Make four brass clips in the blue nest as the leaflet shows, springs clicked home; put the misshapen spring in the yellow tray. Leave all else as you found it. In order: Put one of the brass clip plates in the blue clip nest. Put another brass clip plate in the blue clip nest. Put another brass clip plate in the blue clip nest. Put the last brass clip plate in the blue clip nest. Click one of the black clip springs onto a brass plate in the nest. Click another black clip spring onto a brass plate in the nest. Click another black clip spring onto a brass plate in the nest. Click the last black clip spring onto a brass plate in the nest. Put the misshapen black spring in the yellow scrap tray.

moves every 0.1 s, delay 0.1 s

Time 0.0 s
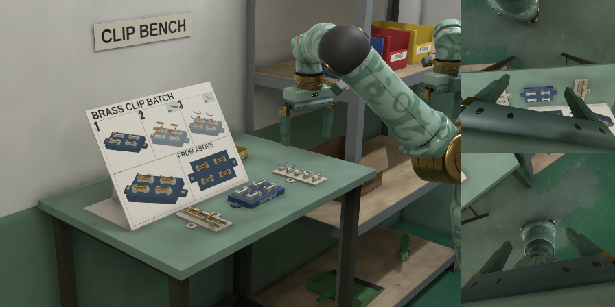C519 R638613646499600500586501551110e703566676 L544614604501600500415500448110e551546534

hold
R501497499 L501496499e503494500
R501490498e502489496 L501489498e509484500
R501481498501500501500e503481493 L501481498501500501500e512475500
R501475498e504476491 L501475498e512471500
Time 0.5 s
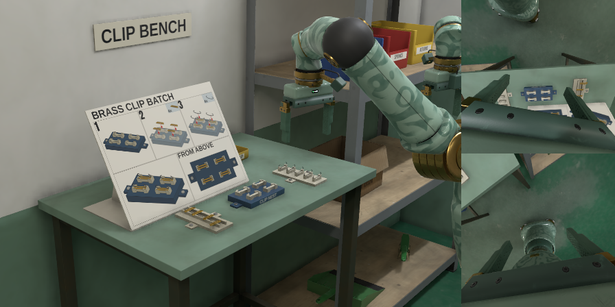C519 R638608645499600500586501551110e704561674 L544609604500600500415500448110e554540533

R501472499e504474490 L501472499e511471501
R501476500e504476491 L500476500e508474502
R500480500e503478492 L500480501e506477502
R500482500e502480493 L500482500e504479502
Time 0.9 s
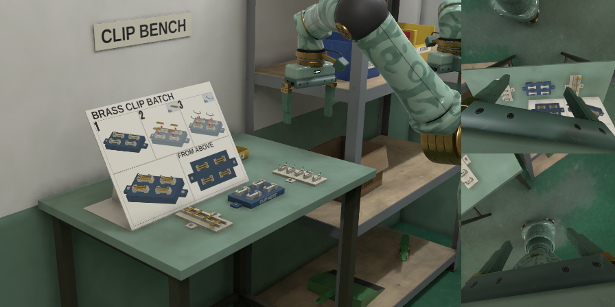C519 R638597645498600500586501551110e706551670 L544598604500600500415500448110e558528534

R500481501e502480493 L500481500e503479502
R500484501e502481494 L500484501500500500500e502480503
R500491501499500499500e501487496 L500491501e500486504
L500499501e499495503
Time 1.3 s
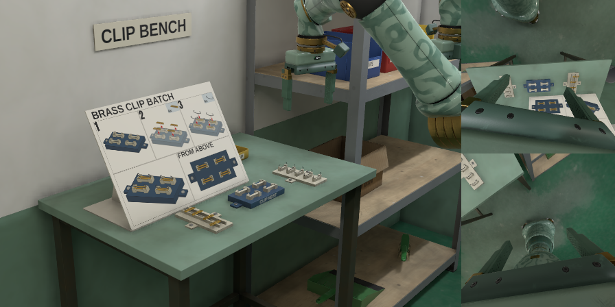C519 R638591646499600500586501551110e707543667 L544592604500600500415500448110e559520535

R499501500500500500500
L500499500500500500500
R501498499
hold
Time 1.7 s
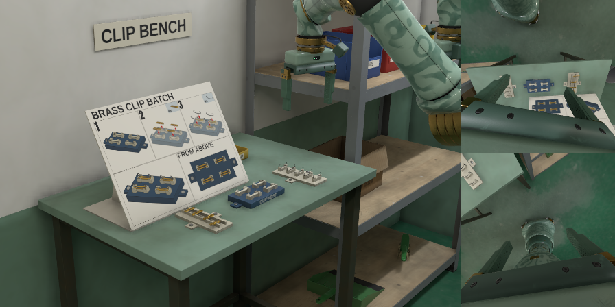C519 R638592646499600500586501551110e707543668 L544592604500600500415500448110e559520536

L500499499
L499499498500502500500
L497499497501505500500
L495498495502509500500e497503492
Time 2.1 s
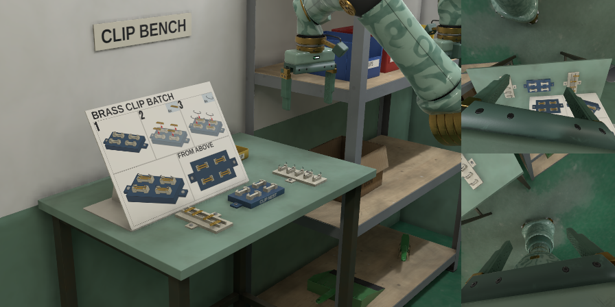C519 R638591646499600500586501551110e707543668 L543592604500600500413501451110e558521535

L493497492502513501500e497503488
L492497491503516501500e495506485
L490498489504518501500e494509481
L484498484504520502500e492512475
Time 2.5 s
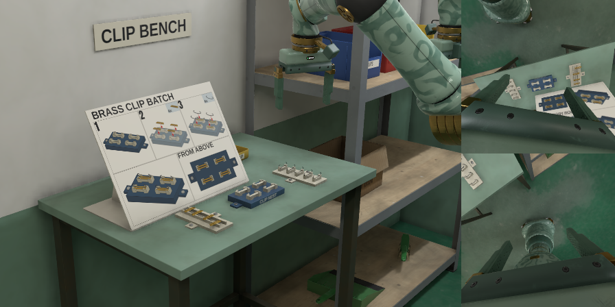C519 R638591646499600500586501551110e707543668 L540591600500600505404502473110e556524528

L475499475506519502500e491518465
L468504466508515501500e490526456
L467513462508511499500e489534455
L471521464508511498500e489541458
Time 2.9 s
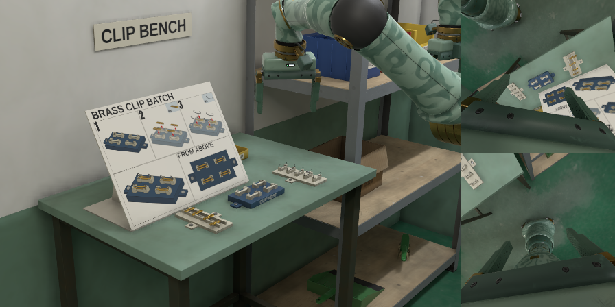C519 R638591646499600500586501551110e707543668 L527594587502599517400502497110e551535510

L478530470508514498500e488548465
L487539480508518498500
L496545493508522497500e486558483
L506548507508526498500e484559497
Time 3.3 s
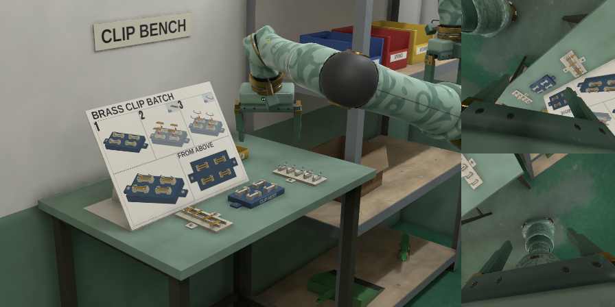C519 R638591646499600500586501551110e707543668 L521611579513595528404505526110e545559498

L514547520508529499500e484558508
L522545529507526498500
L525541533503516495500e485547528
L527536536499508493500e487537534
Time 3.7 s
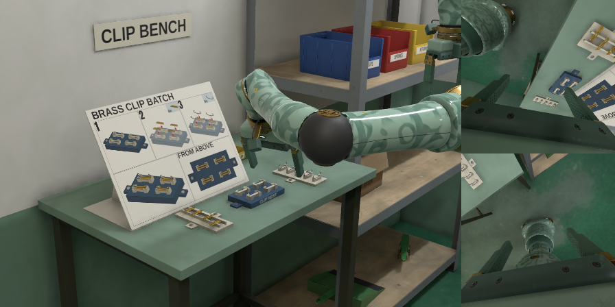C519 R638591646499600500586501551110e707543668 L530631590528591530420506559110e539583505

L529528543498507494500e487528543
L530522545497509497500e489520548
L529514544496510501500e491510550
L528509542495510504500e493501552
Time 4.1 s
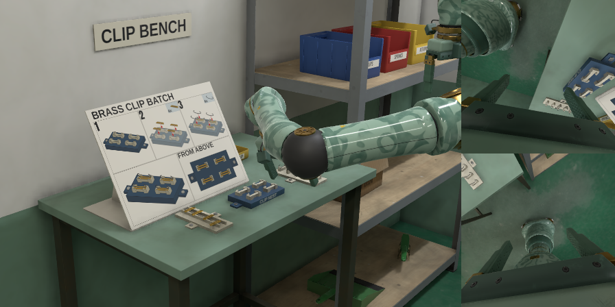C519 R638591646499600500586501551110e707543667 L543641610536591520429513570110e534592526

L524505538495510507500e496495549
L520501533496510509500e499489545
L516499528496509510500e501484540
L512496524496508512500e503481537
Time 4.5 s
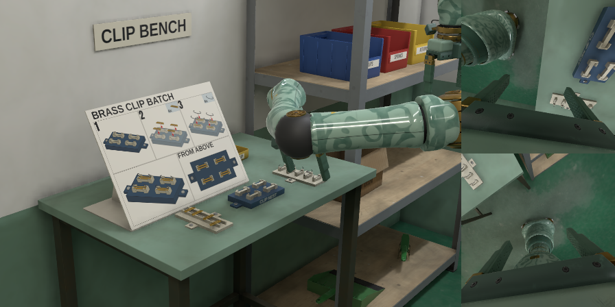C519 R638591646499600500586501551110e707543668 L552642625526596508440510579110e533587547

L507494520496506512500e505481532
L504493517497505512500e506481528
L501493513498504511500e506483524
L499493510498503509500e505485517
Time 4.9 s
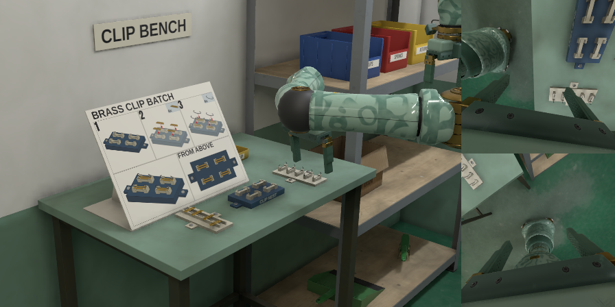C519 R638591646499600500586501551110e707543668 L554639633508600502445503584110e536579560

L498494508498502507500e505487514
L499496504499502505500e503492508
L500497502500501503500
hold
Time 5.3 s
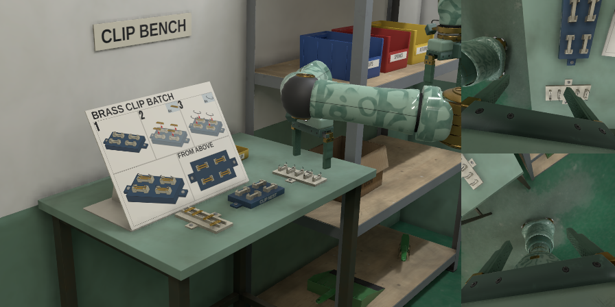C519 R638591646499600500586501551110e707543668 L553637635500600500447500585110e537576564

hold
L501500499
hold
hold
B502503503
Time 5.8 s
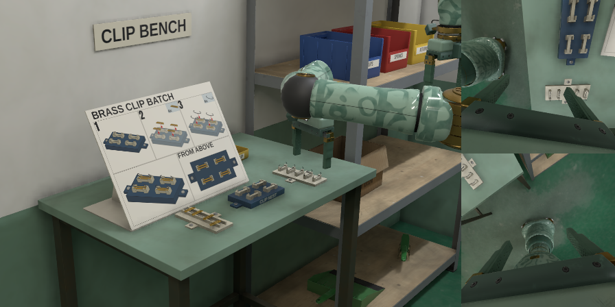C519 R638591646499600500586501551110e707543668 L553637635500600500447500585110e537576564

B506508508
B509512512
B512516515
B515520518
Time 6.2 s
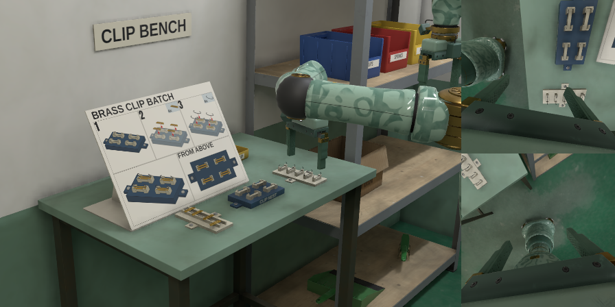C519 R630591645499600500584501554110e696543669 L546637633500600500445500583110e530576560

B517523521
B519526525
B520528527
B521529527
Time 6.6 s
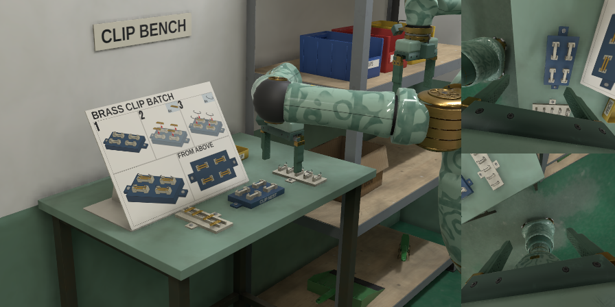C519 R610591643499600500580501559110e674543672 L527637625500600500439500579110e516576550

B522529528
B522530528
B521529527
B520528526
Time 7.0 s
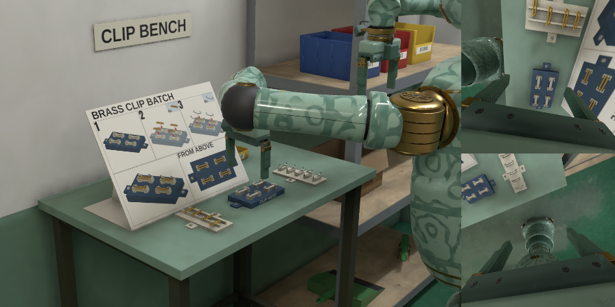C519 R587591639499600500575501566110e647543672 L505637613500600500433500574110e501576538

B518525524
B516522521
B514519518
B511515515
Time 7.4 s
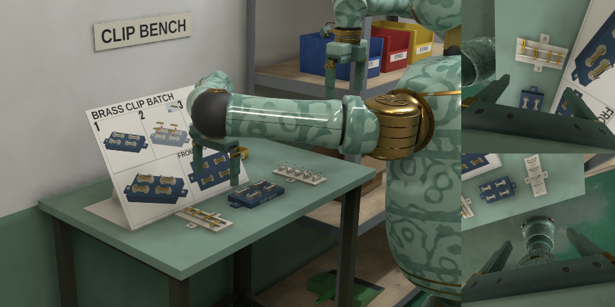C519 R567591633499600500570501571110e627543671 L488638602500600500428500569110e490576528

B508511510
B505507506
hold
hold
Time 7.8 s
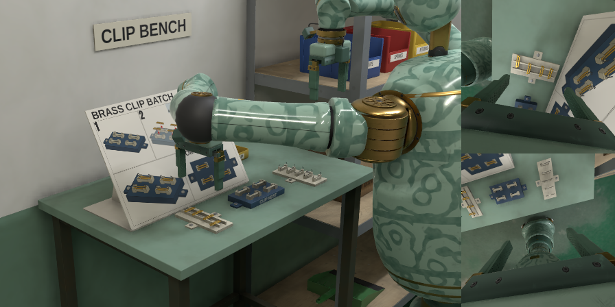C519 R560591631500600500568501573110e620543671 L482638597500600500426500567110e486576524

R501504506500500500460 L501499500500500500460
R499510513500500500460 L500499500500500500460
R497517521500500500463 L500500500500500500460
R497522528 L501499500500500500460
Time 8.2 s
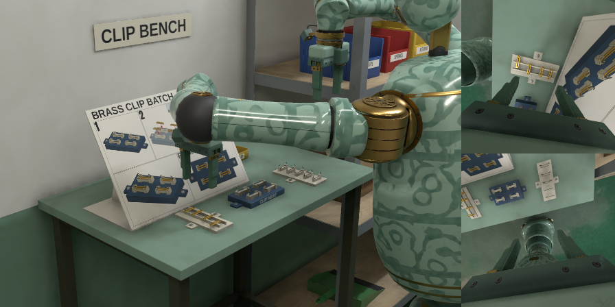C519 R560594635499600499568501573070e622546673 L482637597500600500426500567069e486576524

R496525532 L501499500500500500465
R496526534 L501499500
R496527535
R496528536501499500500
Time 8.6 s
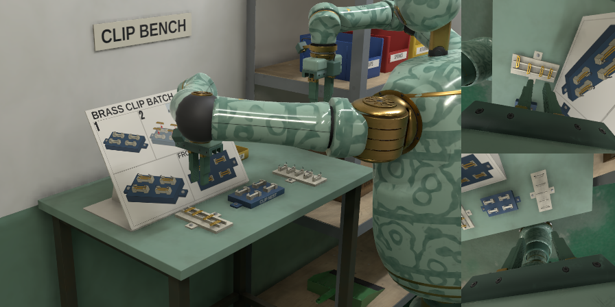C519 R558606649500600499568501573052e625553677 L482637598500600500426500567020e486576524

R495527536
R495527535
R496527535 L501499500
R496527534
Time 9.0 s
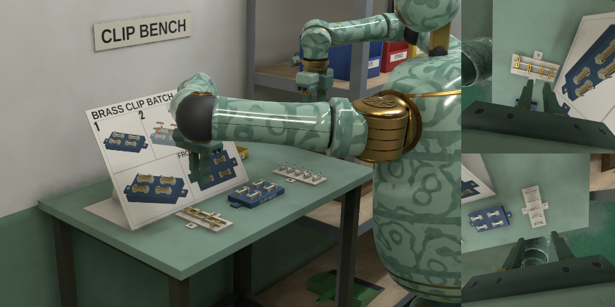C519 R555618665500600500568500574052e626560680 L482637598500600500426500567020e486575524

R496524531
R497521527501500500500
R497516521
R498511515
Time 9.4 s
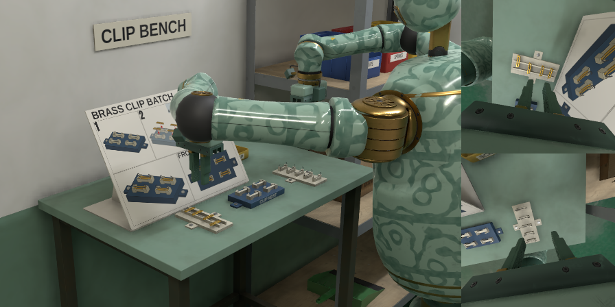C519 R554629679500600500568500573052e625565680 L482637598500600500426500567020e486575524

R499505508
R500501502
hold
hold
hold
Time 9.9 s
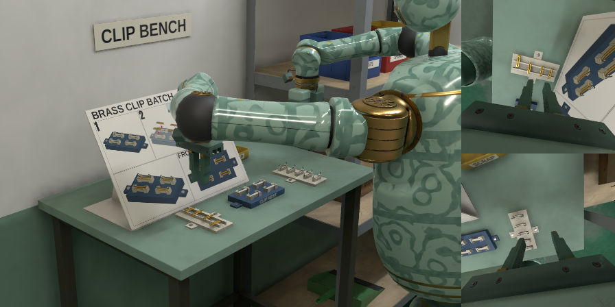C519 R553631682500600500568500573052e625566681 L482637598500600500426500567020e486575524

hold
R500499499
hold
R500499499
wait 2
L502502497
L505506493500501500500
L508512489
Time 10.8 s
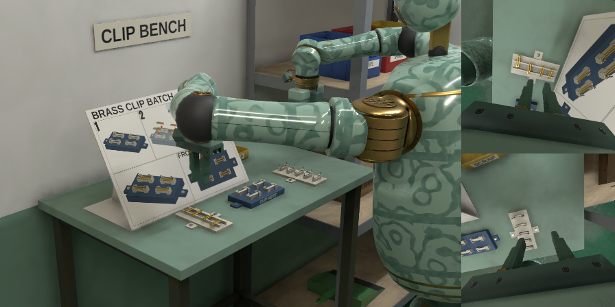C519 R553631681500600500568500573052e625566680 L483638597500600500426500567020e486576523

L510518485
L512521482
L512523481500501500500
L511520483
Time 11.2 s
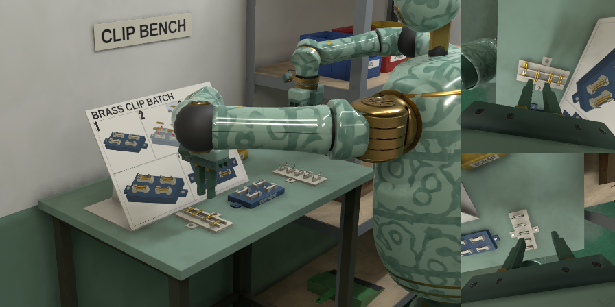C519 R553631681500600500568500573052e625566680 L487646590500600500427500568020e486581516

L509516487499501500500
L507512490
L505507493
L503503496
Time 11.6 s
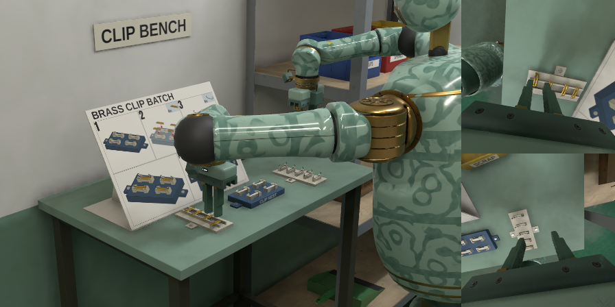C519 R553631681500600500568500573052e625566680 L491653585500600499427500569020e486583513

hold
hold
hold
L500505501
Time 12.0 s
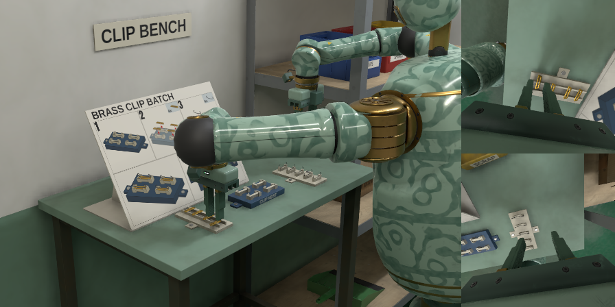C519 R553631681500600500568500573052e625566680 L491654584500600499427500569020e486583513

L501510501500500501500
L501510501
L501506500
hold
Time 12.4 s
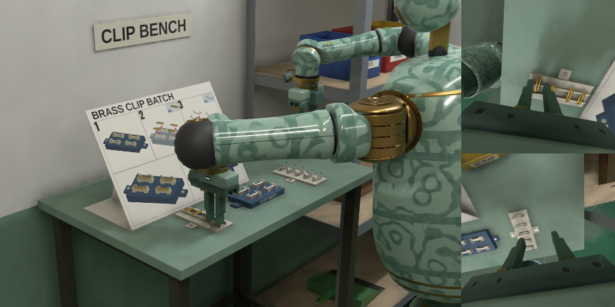C519 R553631681500600500568500573052e625566680 L491658585499600499427500569020e486585514

hold
L500500500500500500488
hold
hold
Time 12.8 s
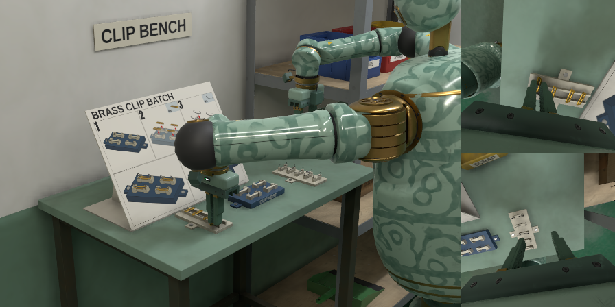C519 R553631681500600500568500573052e625566680 L491658585499600499427500569009e486585514

hold
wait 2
L500494500
L501487501
L505480507500500501500
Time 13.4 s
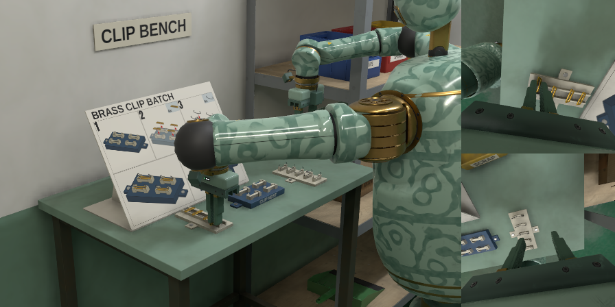C519 R553631681500600500568500573052e625566680 L491656585499600499427500569009e486584514

L509477515500501503500
L514483528500501504500
L519490538500500504500
L521496542500500504500
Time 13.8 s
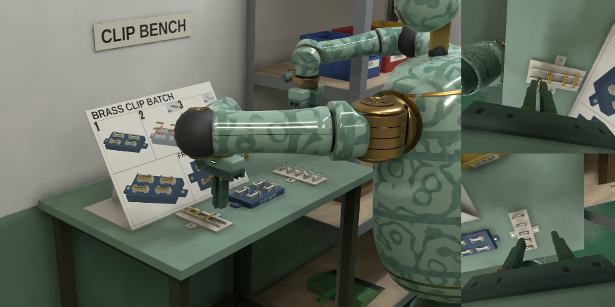C519 R553631681500600500568500573052e625566680 L496648594495600499428497569009e486580526

L522499542501500504500
L522499542501501504500
L522499543501501505500
L522500543501500505500
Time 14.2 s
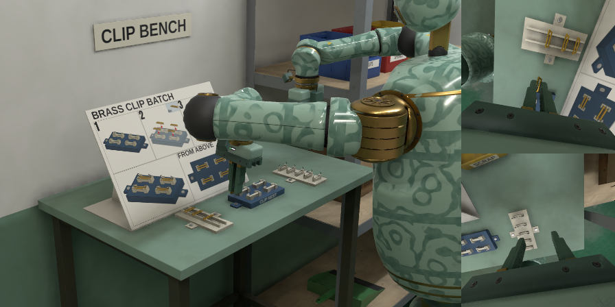C519 R553631681500600500568500573052e625566680 L506647613488599500429492570009e491579547

L522500542501500505500
L520500540501501505500
L519500538502501504500
L516501532502500504500
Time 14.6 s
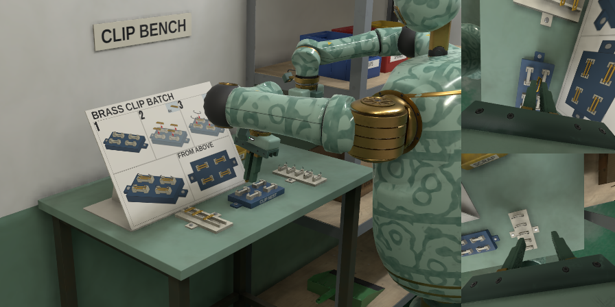C519 R553631681500600500568500573052e625566680 L515648631481598501430486570009e502580565

L512502524501500505500
L508505515501501504500
L504507507501501503500
R500499499 L501505503
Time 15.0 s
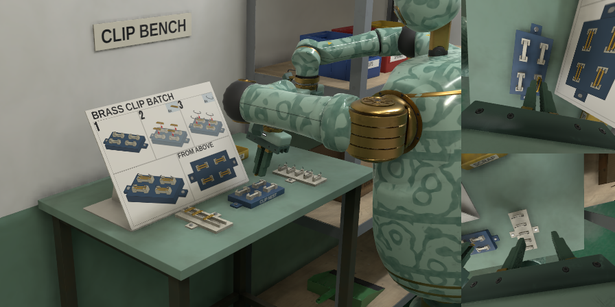C519 R553631682500600500568500573052e625566680 L520649641475597502431481570009e508581573

hold
hold
hold
L500502500500499500500
L499505502
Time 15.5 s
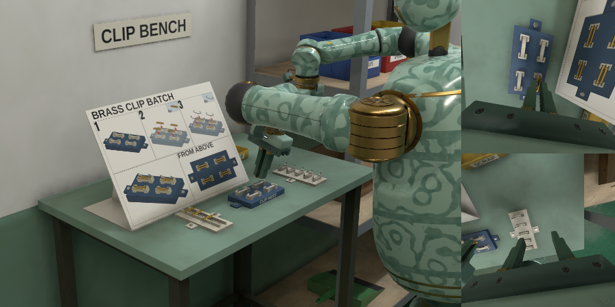C519 R553631681500600500568500573052e625566680 L520650641474597502432480570009e508582573

L499506502500499501500
L500505500
hold
hold
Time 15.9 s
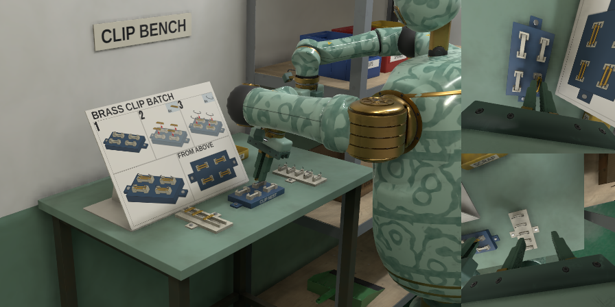C519 R553631681500600500568500573052e625566680 L520653642474596502431480569009e509583574

hold
hold
L501503500
L501505499
hold
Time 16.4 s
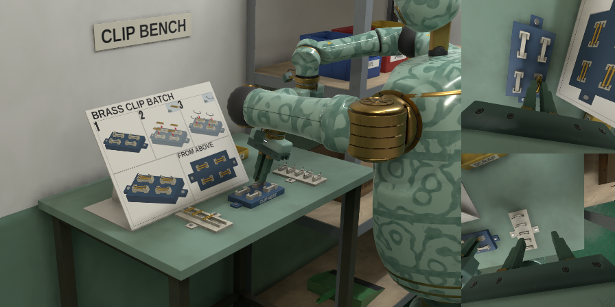C519 R553631681500600500568500573052e625566680 L520654642474596502431480569009e509584574

L501501500
L502500500
L503500500499500499500
L502500500495499495500
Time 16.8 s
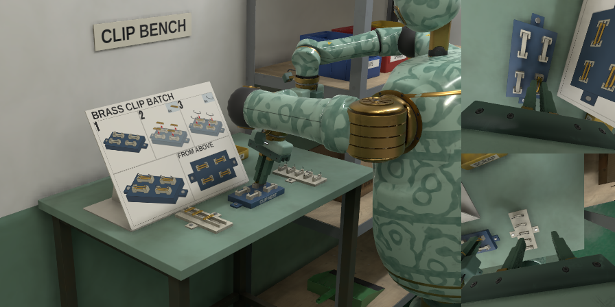C519 R553631681500600500568500573052e625566680 L521655642474597501431480569009e510584574

L502500500492498490500
L501501500495498487500
L501501500500499487500
L500501500504500489500
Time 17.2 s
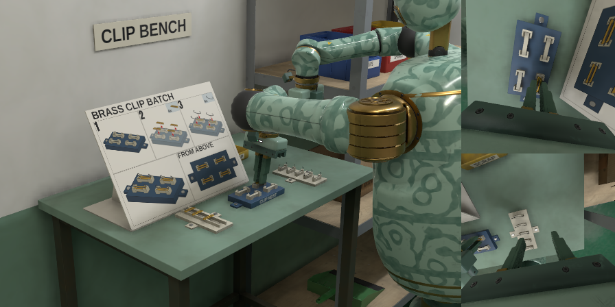C519 R553631681500600500568500574052e625566680 L521655642492599494427498569009e511587575

L500501500506500492500
L500500500505500497500
hold
L500499500
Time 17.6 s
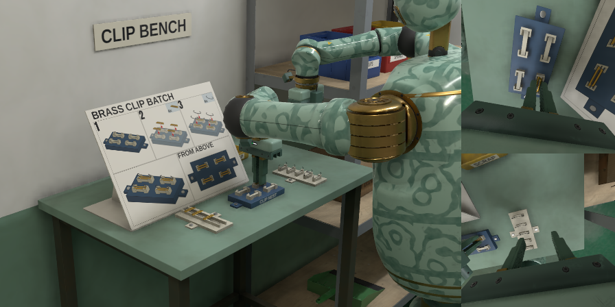C519 R553631681500600500568500573052e625566680 L521656642499600500427499569009e507589571

hold
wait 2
L500499500500500499510
hold
L500500500500500500500
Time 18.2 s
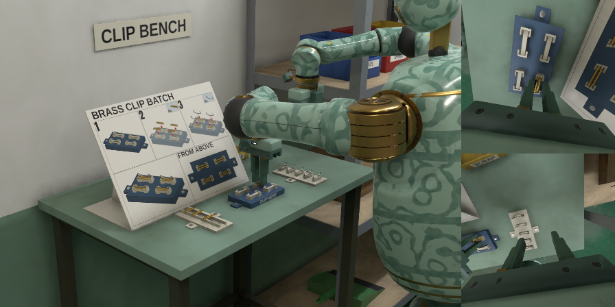C519 R553631681500600500568500573052e625566680 L521655642500600499427500569019e507589571

hold
L501496499e499494500
L501489499
L496485493
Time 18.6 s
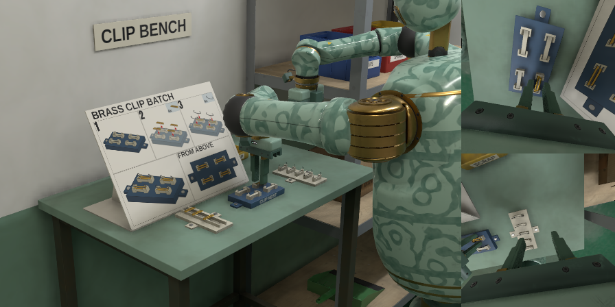C519 R553631681500600500568500573052e625566680 L521654642499600499427500569019e507587571

L488485482
L481489470
L475493461
L472497456
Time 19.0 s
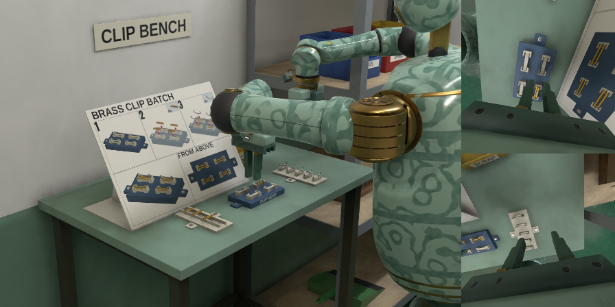C519 R553631681500600500568500573052e625566680 L512649630499600500427499569019e498583559

L471499455
L471500455
L471500454
L471500455499499500500
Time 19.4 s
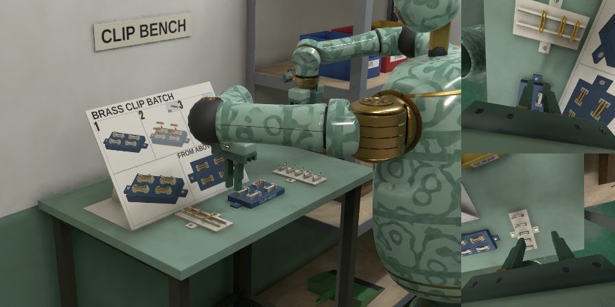C519 R553631681500600500568500573052e625566681 L499649611499600500427499569019e489583539

L473501458
L476503464
L481506471
L488509480
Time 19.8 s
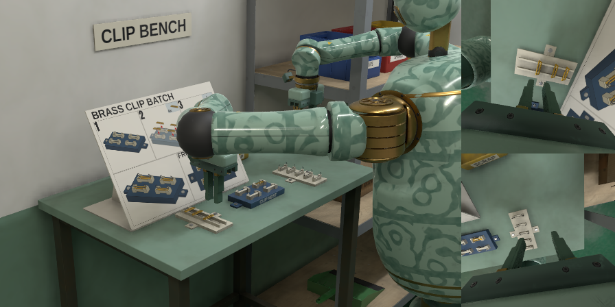C519 R553631681500600500568500573052e625566680 L489650595499600499427500568019e486584523

L494512490
L498510497
hold
hold
